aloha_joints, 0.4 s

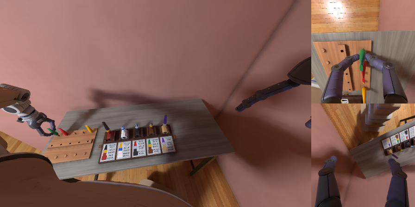R joints 151 18 -122 100 -72 55 74, 345 -192 448, 0 0 -100, 0 100 0, 126, tips 0 -74 146, 0 74 147. L joints 77 79 -125 41 -52 32 -87, 184 745 72, 0 0 -100, 88 48 0, 11, tips 0 12 146, 0 -15 146. Torso joints 639. Base. Head 20 45. Camera 91 32 650, 66 24 -71, 34 -94 0
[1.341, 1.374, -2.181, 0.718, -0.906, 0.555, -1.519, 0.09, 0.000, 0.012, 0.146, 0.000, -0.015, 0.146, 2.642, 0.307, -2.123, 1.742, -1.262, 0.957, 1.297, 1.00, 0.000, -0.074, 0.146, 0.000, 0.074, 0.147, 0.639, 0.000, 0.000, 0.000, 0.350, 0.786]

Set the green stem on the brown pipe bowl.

[1.651, 1.428, -2.127, 0.796, -1.222, 0.334, -1.650, 0.00, 0.000, 0.003, 0.141, 0.000, 0.000, 0.140, 2.641, 0.307, -2.124, 1.741, -1.262, 0.957, 1.296, 1.00, 0.000, -0.074, 0.146, 0.000, 0.074, 0.147, 0.639, 0.000, 0.000, 0.000, 0.349, 0.786]
